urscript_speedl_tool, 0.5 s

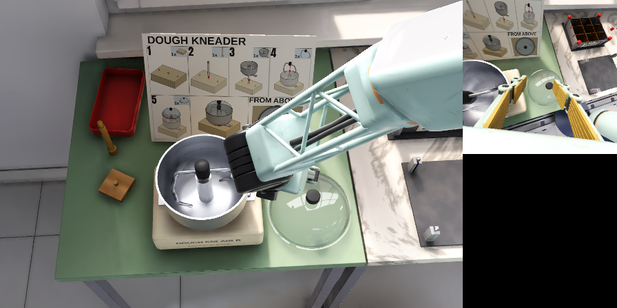R 100 969 490, 23 89 40, 94 -10 -31, 76. Base. Camera 1206, -2 88 48, 100 2 0

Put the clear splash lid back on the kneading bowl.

speedl(in_tool([-0.009, 0.084, 0.107, 0.09, -0.66, 0.23]), a=5)
rq_move(144)
set_base([0.000, 0.000, 0.000])
